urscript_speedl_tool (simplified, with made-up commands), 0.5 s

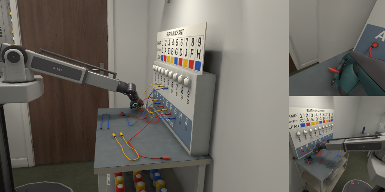R -66 458 1498, -29 90 32, 74 0 67, 0, tips 18 37 103, 19 58 103, 7 32 70, -8 28 64, -17 31 57. Base. Camera 469, 1 23 97, 100 -2 0

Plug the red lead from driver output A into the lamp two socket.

speedl(in_tool([0.010, -0.001, -0.019, -0.01, 0.00, 0.02]), a=5)
rq_move(255)
set_thumb([0.002, 0.010, -0.004])
set_index([0.004, -0.010, -0.005])
set_middle([0.000, 0.000, 0.002])
set_ring([0.000, 0.000, 0.000])
set_little([0.000, 0.000, 0.000])
set_base([0.000, 0.000, 0.000])
